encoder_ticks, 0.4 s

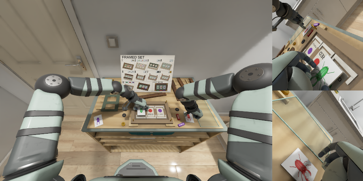R joints 127 22 21 111 69 -10 75, 420 -368 890, -1 0 -100, -14 -99 0, 39, tips 12 4 97, 13 74 98, 6 37 62, -8 33 55. L joints 110 17 54 96 20 -21 -89, 464 -34 900, -1 0 -100, -1 100 0, 30, tips 13 -11 91, 13 -69 92, 6 -38 53, -9 -36 47. Torso joints 718. Base. Head 0 47. Camera 135 -1 1450, 68 0 -73, 0 -100 0
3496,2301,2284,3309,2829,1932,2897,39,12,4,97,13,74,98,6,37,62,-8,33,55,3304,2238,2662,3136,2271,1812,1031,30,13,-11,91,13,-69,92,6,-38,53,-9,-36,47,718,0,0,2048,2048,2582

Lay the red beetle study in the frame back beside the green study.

3445,2286,2284,3279,2812,1957,2918,40,12,3,97,13,75,98,6,37,62,-8,33,55,3304,2208,2645,3134,2287,1841,1031,15,13,-15,90,14,-63,91,6,-37,53,-9,-36,47,718,0,0,2048,2048,2582
